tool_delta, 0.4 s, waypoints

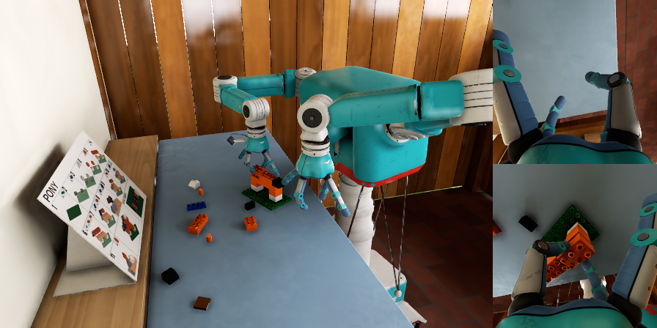R 9 555 1122, -1 100 0, 78 1 63, 25, tips 0 -18 122, 97 0 107, 0 20 122, -98 0 106. L 134 449 726, -1 100 0, 78 1 63, 46, tips 0 29 123, 96 0 108, 0 -30 123, -92 0 112. Base. Camera 651, -2 43 90, 100 5 0

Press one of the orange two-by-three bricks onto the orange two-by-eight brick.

R499500505500500500485t500522486i500500500m500468479r500500500 L500500500500500500501t500500500i500500500m500500500r496500497 B500500500
